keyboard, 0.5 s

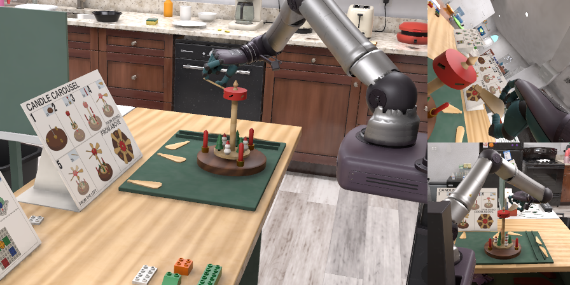R 7 450 1833, -59 81 0, -67 -49 -56, 22, tips 17 21 107, 17 71 108, 7 45 63, -10 43 56, -22 42 51. Base. Camera 689, 1 33 94, 100 -4 0

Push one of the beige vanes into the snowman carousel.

> d5 f1 s7 i1 x16
